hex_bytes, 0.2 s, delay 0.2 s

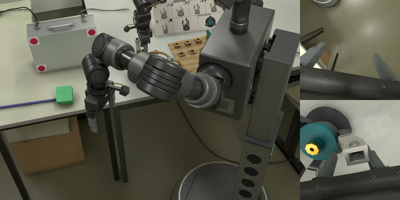R -74 1375 1731, 0 100 0, -24 0 97, 61. L -186 1011 921, 0 100 0, -42 0 -91, 110. Base. Camera 1494, -2 71 70, 100 3 0

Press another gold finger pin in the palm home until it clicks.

80E7FD80280180088C592800800800800800800000800800800
